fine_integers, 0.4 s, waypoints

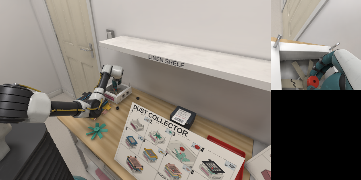R 634 -374 62, -1 -1 -100, 96 29 -1, 18, tips 15 31 123, 23 63 125, 7 64 125, -10 41 58, -22 41 52. Base. Camera -265 -561 647, 83 3 -55, 3 -100 -1
63407,-37430,6193,-18660,-25240,149,1759,1548,3124,12338,2322,6339,12488,666,6427,12531,-997,4061,5754,-2171,4064,5241,0,0,0

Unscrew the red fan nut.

63519,-37547,6242,-11419,-29223,-22,273,1566,4404,11941,2255,5772,12286,586,5684,12263,-994,4179,5624,-2153,4113,5143,1,-5,0
